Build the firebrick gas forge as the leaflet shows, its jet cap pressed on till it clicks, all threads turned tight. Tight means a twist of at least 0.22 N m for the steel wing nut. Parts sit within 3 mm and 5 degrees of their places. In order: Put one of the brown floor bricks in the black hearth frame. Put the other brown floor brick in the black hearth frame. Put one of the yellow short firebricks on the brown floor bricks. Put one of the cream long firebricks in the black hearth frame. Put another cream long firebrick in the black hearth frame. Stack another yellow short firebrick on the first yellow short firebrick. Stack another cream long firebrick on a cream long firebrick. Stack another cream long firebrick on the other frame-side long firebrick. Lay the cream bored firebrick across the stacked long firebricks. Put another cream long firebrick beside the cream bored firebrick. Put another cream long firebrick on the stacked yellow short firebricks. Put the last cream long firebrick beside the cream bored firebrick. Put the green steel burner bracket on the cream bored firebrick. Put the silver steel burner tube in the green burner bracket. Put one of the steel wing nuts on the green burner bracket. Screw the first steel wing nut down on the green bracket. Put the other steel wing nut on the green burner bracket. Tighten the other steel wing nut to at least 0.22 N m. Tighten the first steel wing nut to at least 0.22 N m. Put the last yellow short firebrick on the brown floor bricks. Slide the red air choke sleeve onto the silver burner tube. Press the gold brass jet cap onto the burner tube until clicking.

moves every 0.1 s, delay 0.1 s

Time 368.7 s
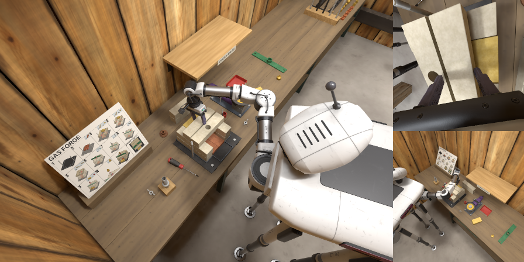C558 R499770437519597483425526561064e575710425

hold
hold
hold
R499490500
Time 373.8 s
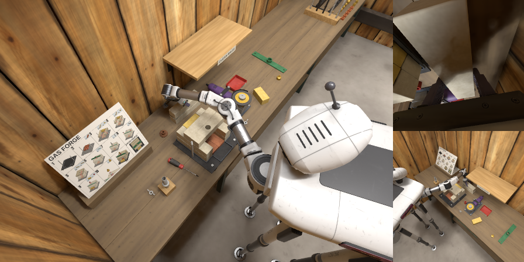C558 R476784486534587536427500569056e534719422

R507462473
R509465463500498500500
R511470457
R512476454500498500500
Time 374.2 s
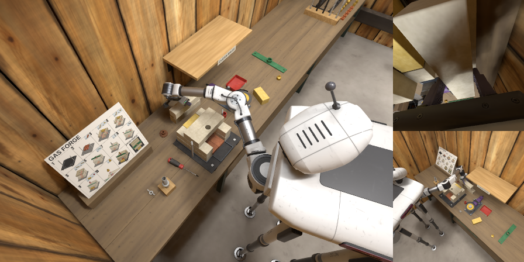C558 R480770472533587538426499567056e545706422

R512485454
R511491456499498500500
R510497464
R507500473500499499500
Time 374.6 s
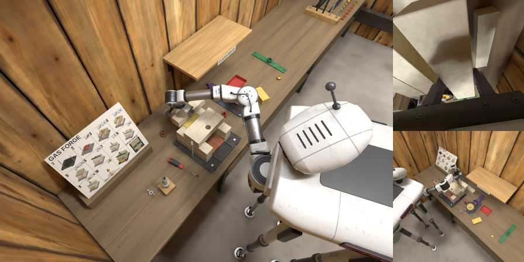C558 R485766454532587538424499565056e554698420

R504501485
R501500494
R500499499
hold
hold
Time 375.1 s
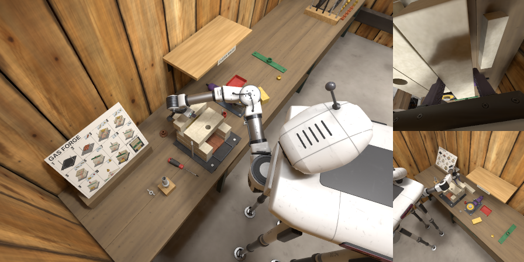C558 R486767450532587538424500565056e555697420

R499501498500499500500
R499504498
R500509498
R500513499
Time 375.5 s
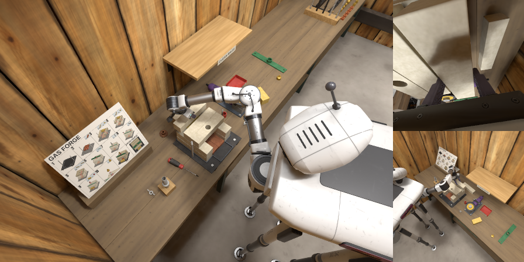C558 R485769450532587538423500564056e554698421

R500513499
R500509500
R500504500
hold
